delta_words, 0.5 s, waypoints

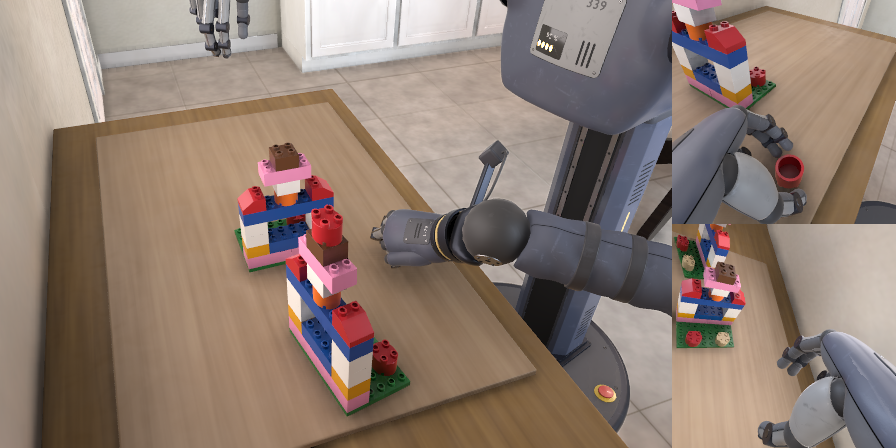R -154 321 864, 0 100 0, -30 0 -95, 60, tips 15 9 124, 24 84 125, 7 84 126, -9 40 66, -21 39 60. L 123 543 656, 19 79 59, 95 0 -31, 43, tips 15 -18 124, 23 -76 125, 6 -76 125, -10 -40 66, -21 -39 60. Base. Camera 576, 1 62 79, 100 -1 0

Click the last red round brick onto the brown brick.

R right 0 close 1t500500500i500500500m500500500r500500500l500500500 L down 3 tipaway 0 close 10t500495500i500504500m500505500r500500500l500500500 B500500500
